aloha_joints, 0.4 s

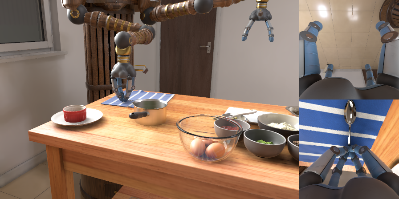R joints -68 76 97 110 -75 -88 36, 615 -100 24, 0 -1 -100, 20 -98 1, 0, tips 0 -9 179, 10 1 179, 0 9 180, -10 0 180. L joints 16 96 79 75 -93 -103 -3, 524 812 303, 0 0 -100, 0 -100 0, 195, tips 0 110 179, 110 0 179, 0 -110 179, -110 0 179. Torso joints 364. Camera 1791 -438 365, -89 36 -28, 37 93 1
[0.283, 1.679, 1.371, 1.316, -1.624, -1.789, -0.044, 1.00, 0.000, 0.110, 0.179, 0.110, 0.000, 0.179, 0.000, -0.110, 0.179, -0.110, 0.000, 0.179, -1.194, 1.330, 1.688, 1.914, -1.306, -1.536, 0.630, 0.00, 0.000, -0.009, 0.179, 0.010, 0.001, 0.179, 0.000, 0.009, 0.180, -0.010, 0.000, 0.180, 0.364]

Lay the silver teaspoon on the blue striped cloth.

[0.283, 1.679, 1.371, 1.316, -1.624, -1.789, -0.044, 1.00, 0.000, 0.110, 0.179, 0.110, 0.000, 0.179, 0.000, -0.110, 0.179, -0.110, 0.000, 0.179, -1.194, 1.332, 1.684, 1.915, -1.309, -1.539, 0.631, 0.16, 0.000, -0.039, 0.179, 0.038, 0.000, 0.179, 0.000, 0.041, 0.182, -0.038, 0.000, 0.179, 0.364]
